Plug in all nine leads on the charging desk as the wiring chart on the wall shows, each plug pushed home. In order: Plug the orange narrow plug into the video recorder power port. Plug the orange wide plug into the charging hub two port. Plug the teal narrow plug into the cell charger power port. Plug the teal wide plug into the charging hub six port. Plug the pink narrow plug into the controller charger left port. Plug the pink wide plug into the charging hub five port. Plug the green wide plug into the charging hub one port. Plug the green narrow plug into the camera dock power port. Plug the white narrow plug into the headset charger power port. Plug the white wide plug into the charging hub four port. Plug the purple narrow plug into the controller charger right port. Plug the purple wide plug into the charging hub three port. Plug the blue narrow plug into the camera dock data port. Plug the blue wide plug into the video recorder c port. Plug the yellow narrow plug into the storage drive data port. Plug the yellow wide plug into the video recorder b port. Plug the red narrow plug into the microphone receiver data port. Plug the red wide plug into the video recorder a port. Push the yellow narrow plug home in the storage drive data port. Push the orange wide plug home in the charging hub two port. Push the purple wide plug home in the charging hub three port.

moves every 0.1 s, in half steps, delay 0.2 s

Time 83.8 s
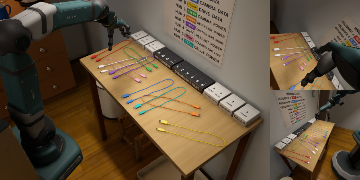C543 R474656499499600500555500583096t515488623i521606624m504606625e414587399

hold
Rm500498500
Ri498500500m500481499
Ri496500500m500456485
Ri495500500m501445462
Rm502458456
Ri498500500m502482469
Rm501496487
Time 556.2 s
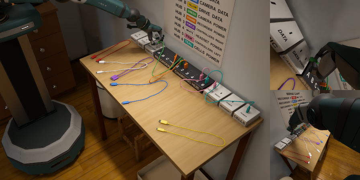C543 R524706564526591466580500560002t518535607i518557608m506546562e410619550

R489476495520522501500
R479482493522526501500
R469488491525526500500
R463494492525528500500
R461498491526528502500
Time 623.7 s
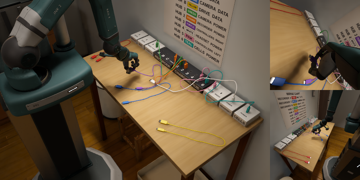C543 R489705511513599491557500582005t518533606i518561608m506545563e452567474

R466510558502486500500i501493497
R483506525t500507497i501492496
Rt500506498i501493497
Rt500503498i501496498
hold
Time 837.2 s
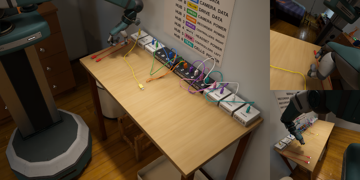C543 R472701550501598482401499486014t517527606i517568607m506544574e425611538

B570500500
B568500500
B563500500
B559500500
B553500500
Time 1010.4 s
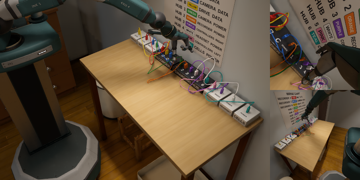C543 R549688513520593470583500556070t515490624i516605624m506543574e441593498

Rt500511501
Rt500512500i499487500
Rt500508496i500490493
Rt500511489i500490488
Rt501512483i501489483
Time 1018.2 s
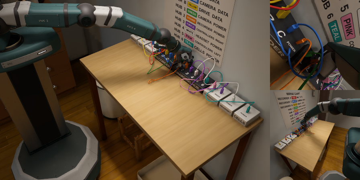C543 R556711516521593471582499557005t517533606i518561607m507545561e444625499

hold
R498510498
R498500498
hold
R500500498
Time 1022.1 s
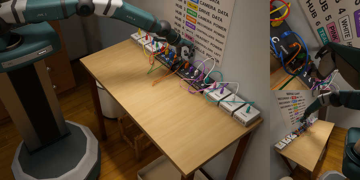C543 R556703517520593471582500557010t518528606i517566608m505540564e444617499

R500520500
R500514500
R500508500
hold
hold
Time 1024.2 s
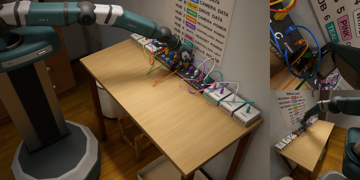C543 R556709517521593471582500557004t518533606i518561608m506543564e444623499

Ri501490495m500502499
hold
hold
hold
hold
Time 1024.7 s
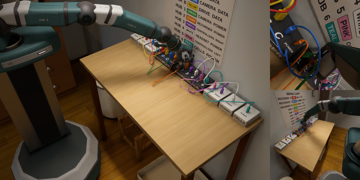C543 R556709517520593471582500557005t518533606i518561608m506545563e444623499

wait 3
R498506500t501511495i502489495
R496508499
R494512499i502488494
R494514499
R496516499
R498518498
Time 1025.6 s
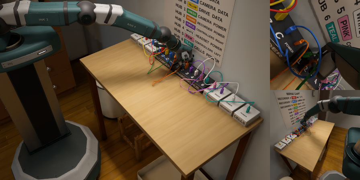C543 R556709517521593471582500557005t517533606i518561608m506545562e444622499

R496518497
R496518497
hold
hold
hold
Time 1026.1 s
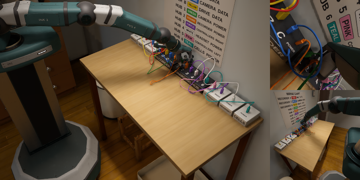C543 R556710517521593471582499557005t517533606i518561608m506545562e444623499

hold
R498506500
R500500500
R500500500
hold
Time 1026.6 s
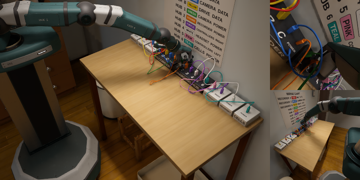C543 R556710517521593471582500557005t517533606i518561608m506545561e444622499

hold
Rt501507496i501492496m500500499
Rt501503499i501496499
Rt501502499i501497499m500500502
Rm500499505
Rm500499506
Rm500499505
Rt500502499m500500504
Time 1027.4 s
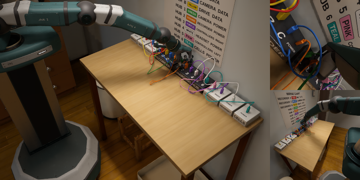C543 R556710517520593471582500557005t518533606i518561608m507544563e444622499

R500502498m500500504
R500502500t500501500i500498499m500500505
R500500502
R497498504500498500500m500500505
R497494505
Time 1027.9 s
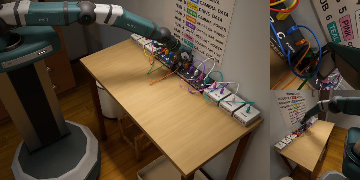C543 R556709517521593471582500557005t517532607i518561608m507543566e444622499

R497492505
R497488504m500501503
R498486502
R498488502
Rm500500501
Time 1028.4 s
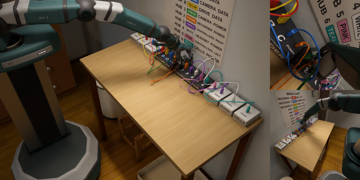C543 R555707518521593471582500558004t518533607i518561608m507543570e444618500

hold
hold
Rt500505500i500496501m499500503
hold
Ri500495500
Ri501494499
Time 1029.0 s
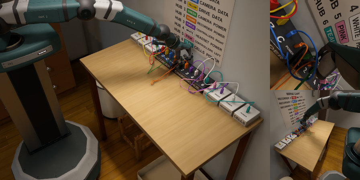C543 R555706518521593471582500558000t518535607i518557608m506543573e444617500

Rt500496499i500502499
R500496500t499488500i498512500
R498494500t499487500i498513500
R498490498t500489499
R498484498t500496499
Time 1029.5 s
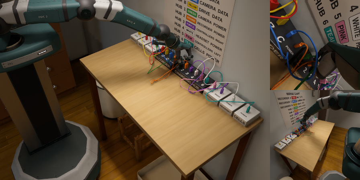C543 R555706518521593471582500558007t517530607i518561608m506543574e444616500

R497478495t500502500
R497474493t500504500
R497470493
R497466495
R499474496t500501500
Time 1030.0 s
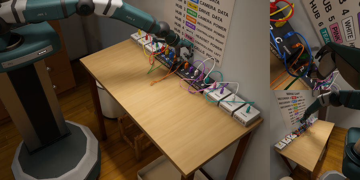C543 R554701517521593471582500558014t517526606i517566608m506543574e444610499

hold
hold
R500500500500500500500
hold
B507500500
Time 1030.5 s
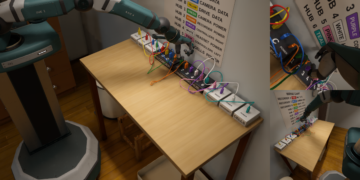C543 R554697516521593471582500557012t517528606i517566608m506543574e444607499

B518500500
B527500501
B524500500
B512500500
hold
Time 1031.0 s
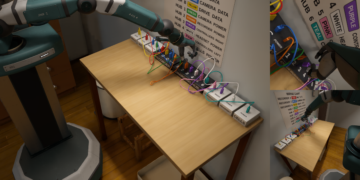C543 R559697508521593471582500558012t517528606i517566608m506543574e449607492

hold
hold
hold
hold
R500502502
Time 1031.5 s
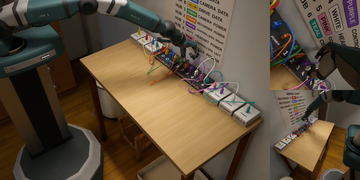C543 R559697509521593471582500558012t517528606i517566608m506543574e449607491

R501522504498498500500
R502542511498496500500
R502546509
R504538501
R503528495
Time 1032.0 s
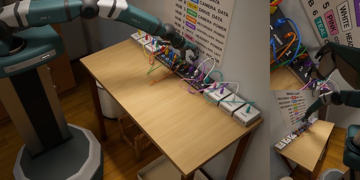C543 R560704510521593470581500559012t517528606i517566608m506543574e449614492

R503520495
R503512495
R503506495500500498500
hold
R500502498500500500500
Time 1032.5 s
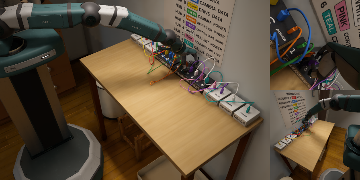C543 R561709509522593470581500559012t517528606i517566608m506543574e450620492

Rm501500501
hold
Rt501504500i501495500m500500501
R500500498
R503500496t500504500i500495500
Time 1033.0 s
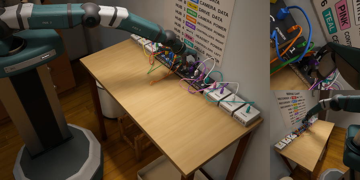C543 R561709509522593470581500559011t517528606i517566608m507543574e450621491

Rt500498500i501495500
Ri501495500
Ri501495500
Rt500502499i500498498
Rt500507498i500495497m500500497
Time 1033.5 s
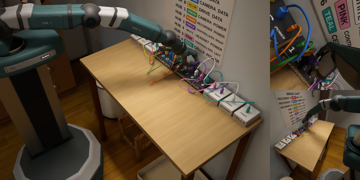C543 R561709508522593470581500559008t518528606i519559609m506543574e450621491

Rt500510497i501492495
Rt501510496i502491495m500500497
Ri502490495m500500497
R500502500m500500497
Rt501509496m500500497
R500504502i502489494m500500497
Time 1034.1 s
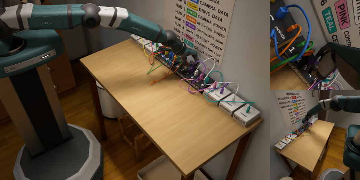C543 R561709508522593470581500559005t518532607i519559608m506544570e450621491

R498506502
R497508504t501510495m500500497
R497510504
hold
R498508502m500500497
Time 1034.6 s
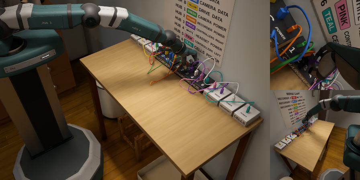C543 R561709509522593470581500559005t518532607i519559608m506544566e450621491

hold
hold
hold
R498510502t501510495i502488494m500501499
R497512504t501511494i502487493
R497516504
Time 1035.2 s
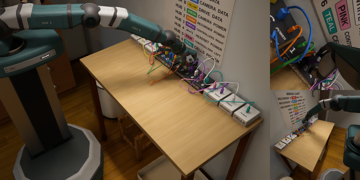C543 R561709509522593470581500559005t518532607i519559608m506544564e450621491

R498518502
R498518502
R498520502
hold
R498520502
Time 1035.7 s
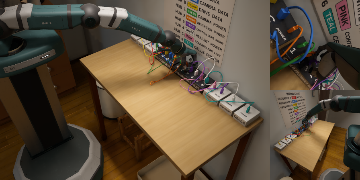C543 R561709509523593470581499559005t517532606i523559609m506545563e449622492

hold
hold
R498510502
R498500502
R498498502
hold
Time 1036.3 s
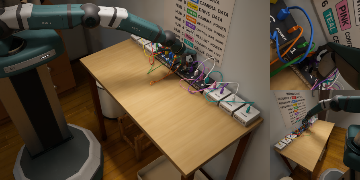C543 R561709509522593470581500559005t517533606i523559609m506545563e450621492

hold
Rt501511495i498486492
R498498502t501507496i497490494m500499502
R497496504t501500500i496499497m500498507
R497494505500498500500t500495500i496506498m500499507
R496488507t500494500i499507498m500499509
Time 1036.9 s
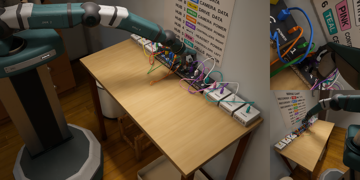C543 R560709509522593470581500559004t517533607i519560609m506544565e450620492

R494484507t499494501i498507500m500500508
R495476505t500498500i499503500m500500505
R495466503m500500501
R492456500
R492452500m500500499
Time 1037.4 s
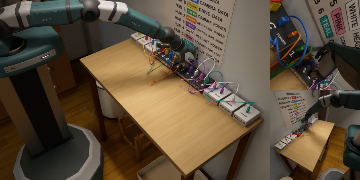C543 R559704511522593470580500560014t517527607i517567608m506543575e449613493

R494468501
R498488500
hold
hold
R477462491t499494500i499506500
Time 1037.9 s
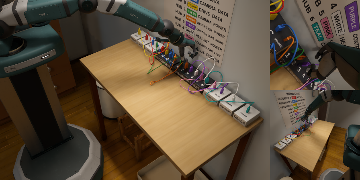C543 R558697511522593470580500560013t517527606i517567608m506543574e449605493

R454430484t499492500i499507500
R428430485t499494500
R409458487
R397478493500498502500
R393490496
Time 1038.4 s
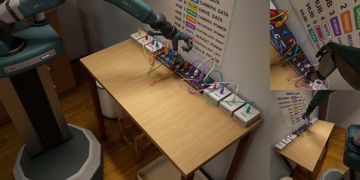C543 R545685508523593470580499559024t516520606i516574608m506543574e442582491

R391494496500498502500
R393496496500496502500
R395496496
R392496498500496502500
R392496498500496502500
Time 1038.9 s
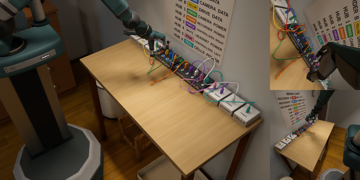C543 R516683507524593471579499562024t516520606i516574608m506543574e431563491

R398496497500496502500
R437498497
R476500499
hold
hold
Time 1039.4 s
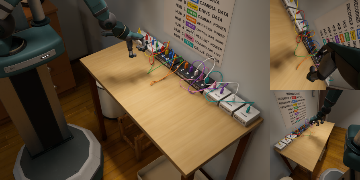C543 R497682507524593471577499564024t516520606i516574608m506543574e423555491

R500500500
hold
hold
hold
hold
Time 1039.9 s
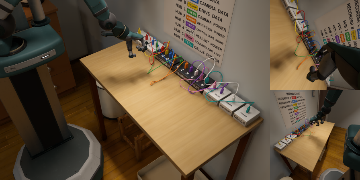C543 R497682507524593471577500564024t516520606i516574608m506543574e423555491

hold
hold
hold
hold
hold
